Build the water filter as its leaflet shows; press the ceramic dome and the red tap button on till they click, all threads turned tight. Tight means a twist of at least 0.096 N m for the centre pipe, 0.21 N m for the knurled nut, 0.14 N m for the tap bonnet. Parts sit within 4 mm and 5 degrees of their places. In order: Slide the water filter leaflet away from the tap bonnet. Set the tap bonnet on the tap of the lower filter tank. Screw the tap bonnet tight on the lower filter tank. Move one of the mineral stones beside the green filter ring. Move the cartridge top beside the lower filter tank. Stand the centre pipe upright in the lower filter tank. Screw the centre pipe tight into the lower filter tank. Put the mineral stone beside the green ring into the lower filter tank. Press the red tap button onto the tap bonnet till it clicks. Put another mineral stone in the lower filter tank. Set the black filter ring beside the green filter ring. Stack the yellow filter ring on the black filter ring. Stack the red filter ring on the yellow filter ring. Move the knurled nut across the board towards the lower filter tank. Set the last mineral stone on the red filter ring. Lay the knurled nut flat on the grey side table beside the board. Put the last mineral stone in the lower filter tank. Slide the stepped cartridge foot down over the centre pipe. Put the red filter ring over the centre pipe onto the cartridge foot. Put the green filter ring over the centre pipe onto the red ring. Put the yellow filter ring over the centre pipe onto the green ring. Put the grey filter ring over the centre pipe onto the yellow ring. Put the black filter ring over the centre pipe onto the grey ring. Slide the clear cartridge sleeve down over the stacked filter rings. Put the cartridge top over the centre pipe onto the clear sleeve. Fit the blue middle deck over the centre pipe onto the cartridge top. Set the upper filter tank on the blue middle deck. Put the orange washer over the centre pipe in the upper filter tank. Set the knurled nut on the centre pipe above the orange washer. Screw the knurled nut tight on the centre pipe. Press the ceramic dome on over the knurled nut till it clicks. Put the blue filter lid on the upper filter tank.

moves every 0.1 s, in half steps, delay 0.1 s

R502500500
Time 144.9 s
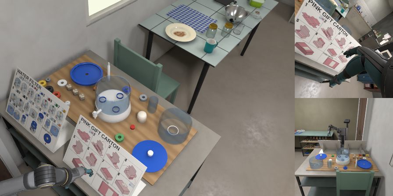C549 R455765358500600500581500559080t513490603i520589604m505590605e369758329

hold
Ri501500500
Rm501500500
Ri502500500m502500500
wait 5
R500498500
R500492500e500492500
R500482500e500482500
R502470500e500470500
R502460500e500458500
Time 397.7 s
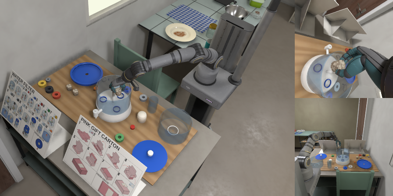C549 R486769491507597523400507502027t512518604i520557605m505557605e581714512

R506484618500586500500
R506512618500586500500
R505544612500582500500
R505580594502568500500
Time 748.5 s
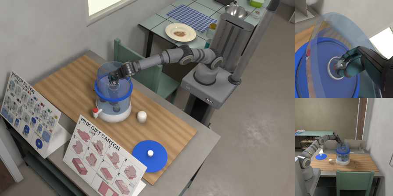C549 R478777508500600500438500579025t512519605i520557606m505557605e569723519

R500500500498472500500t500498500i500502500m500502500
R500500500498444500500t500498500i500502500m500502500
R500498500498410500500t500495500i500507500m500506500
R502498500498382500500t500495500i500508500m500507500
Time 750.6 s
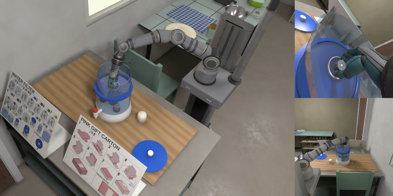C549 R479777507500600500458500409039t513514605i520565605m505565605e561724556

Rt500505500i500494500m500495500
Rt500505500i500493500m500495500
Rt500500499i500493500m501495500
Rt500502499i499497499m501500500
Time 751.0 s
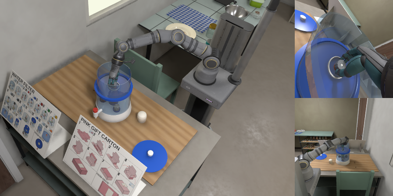C549 R479777507500600500458500409028t512519605i521559606m505559605e561724556

Rt501509498i499496498m500498499
Rt502516497i499494498m500496498
Rt502519495i499491497m499493497
R500498498500506500500
R500498498500528500500e513474511
R500498498500558500500i498491498
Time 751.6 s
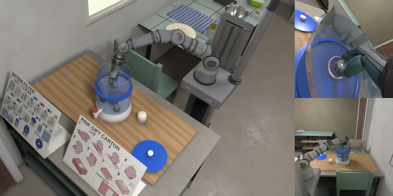C549 R479777507500600500458500409024t512520604i521557605m505558605e561724557

R500500496502594500500
R500502498502620500500
R500502498502636500500
R500502500500644502500
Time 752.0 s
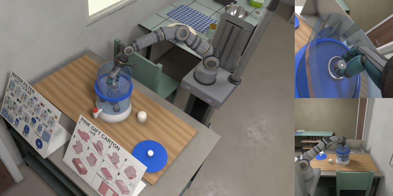C549 R479777507501600501426501433025t512520604i520557605m505557604e567713555

R498500502500646502500
R498496502500648504500
R496496502502648504500
R498496500502646504500
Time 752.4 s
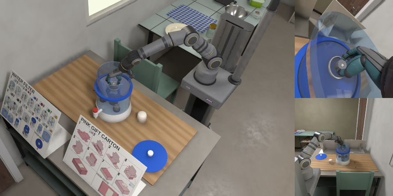C549 R479777507502600499400502503024t512521604i520557605m504558604e574706534

R498498500504630504500
R500498500504606504500
R500498500504570502500
R502498500
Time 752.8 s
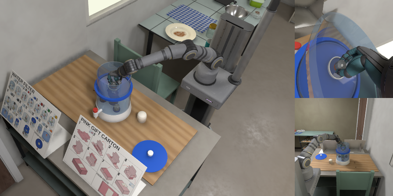C549 R478777507501600499427501568024t512520604i520557605m504557604e572718520

hold
hold
hold
hold
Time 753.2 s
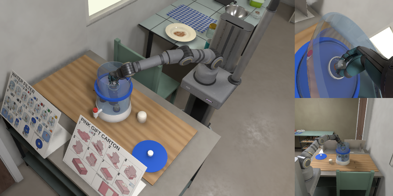C549 R478777507500600500438500579024t512520604i520557605m505558604e569724518

R500498500500498500500t503513497i499493498m500495499
Rt501504500i500498500m500498500
Rt500499500i500501500m500501500
R500498500500494500500t500499500i500501500
R500500500500472500500t500499500i500502500m500502500
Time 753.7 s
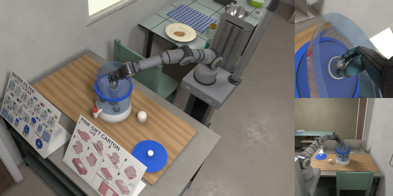C549 R478777507500600500438500578027t512519605i521558606m504558605e569724518

R500500498500444500500t500498500i500502500m500503500e527432525
R500500500500410500500t500495500i500507500m500506500
R502500500498382500500t500495500
R502500500498364500500i499504500m501503500
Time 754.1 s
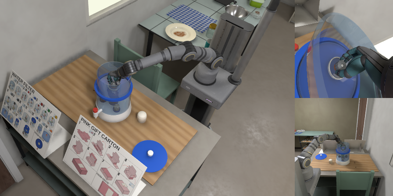C549 R478777507500600500422500562033t512516605i521561606m504562605e572716521

R504500498498356500500t501499500
R502498498498354502500
R500496498498354502500m500501500
R498492498498354502500
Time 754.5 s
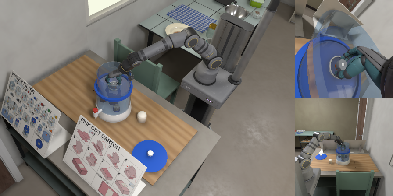C549 R479778507502600500400502493039t512513604i520565606m505565605e574706536

R496488500496356502500
R494488503494372503500
R497490506492396503500
R499496506494432501500
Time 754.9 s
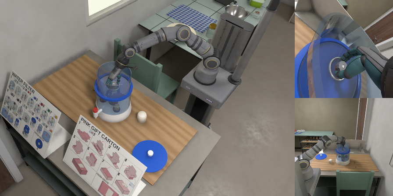C549 R479777506501600502433502426040t513513605i520565606m505566605e565715555

hold
R500500502
hold
hold
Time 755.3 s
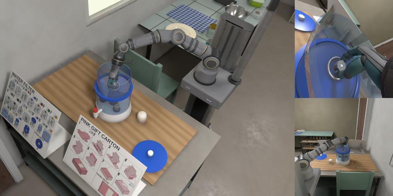C549 R479777507500600500457500410040t513513605i520565606m505566605e561724556

hold
Rt500503500i500496500m500498500
Rt500505500i500494500m500495500
Rt500505500i500494500
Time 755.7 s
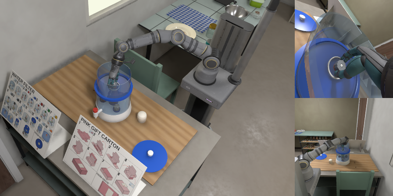C549 R478777507500600500457500410037t513514605i520563606m505565605e561724556

Rt500505500i500494500m500495500
Rt500501500i500494500m500496500
Rt500499500i500493500m500496501
Ri500499499m500496500
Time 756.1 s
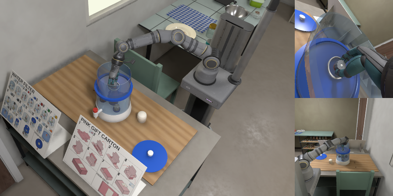C549 R478777507500600500457500410028t513517605i520557606m505558605e561724556

Rm500495500
Rm500494500
Rt500507499i500493499m500498499
Rt501513498i499491499m500496498
Rt501518496i499489498m500493497
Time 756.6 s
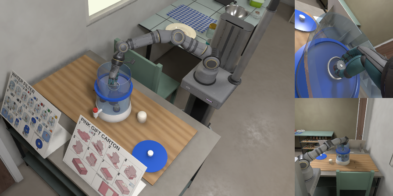C549 R478777507500600500457500410027t513517605i520556605m505556606e561724556

R500500500500504500500t501515497i499491498
R500500500500526500500t501511498i499492498m500495498
R500500500500556500500
R500502498502592500500
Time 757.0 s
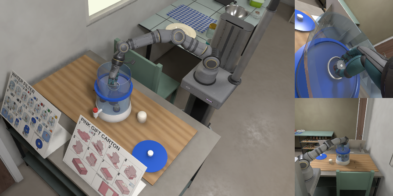C549 R478777507500600500452500412025t512518605i521555606m506556605e561723557

R500504500502620500500t502512498
R500504502502636500500
R500502504500644502500t504515497i498492498m499494498e560436374
R498500504498648502500t505516496i498491497m499492497
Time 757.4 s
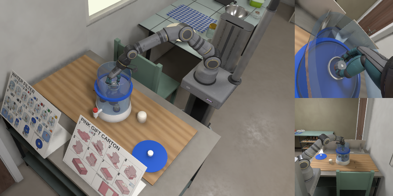C549 R478777507502600501410502456025t511518605i521555606m506557605e569710550

R498498504500648504500t505516496
R500498504502648504500i498490497m500491497
R500496502504644504500t502515496i498489497
R502498500504628504500
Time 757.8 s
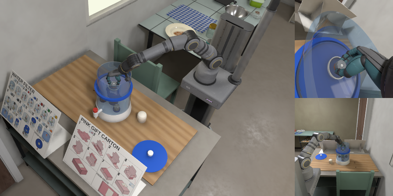C549 R478777508502600499405502532025t515518605i520556606m505556605e574708530

R502498500504606504500
R504498500502570502500t499512497i499493498m500496499
hold
hold
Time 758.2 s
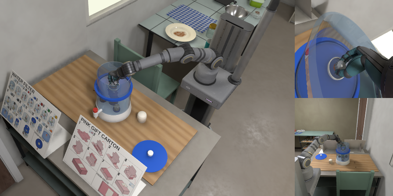C549 R478777508500600500434500575025t513517604i520555605m505555605e570721519

Rt501513497
Rt502514497i499492498m499494498
Rt502516496i499491497m499493497
Rt501513498i499493498m500494498
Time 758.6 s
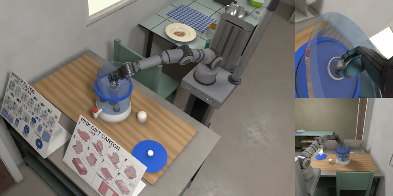C549 R478777508500600500439500579025t513518604i520555606m505556605e569724519

R502498500500498500500t500504499i499498499m500498499
R502498500500496500500t500499500i500501500m500501500
Rt500499500i500501500m500501500
R502498500500492500500t500498500i500502500m500502500
R500500498500472500500t500498500i499502500m500502500
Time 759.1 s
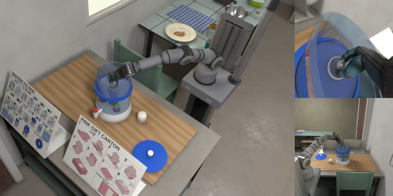C549 R478777508500600500438500579028t513517604i521557606m505557605e569723519

R500500498500446500500t500495500i499507500m500507500
R498500500500410500500i500508500m500507500
R500500500498382500500t500498500
R502500500498364500500
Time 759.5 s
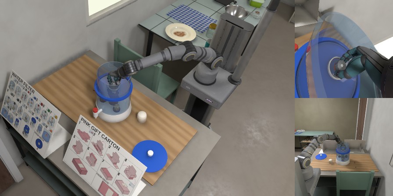C549 R478777507500600500422500562038t513512604i520563606m505564605e572716521

R504500498498356500500t500501500
R504498498500354502500
R502496496498354502500e458516652
R498492496498354502500
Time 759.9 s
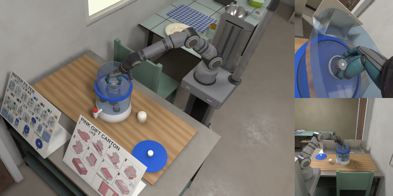C549 R479778507502600500400502493040t513513604i520566606m505566605e574706536

R496488500496356502500
R494486503494372503500i500501500
R496490504492396503500
R499494506494432501500
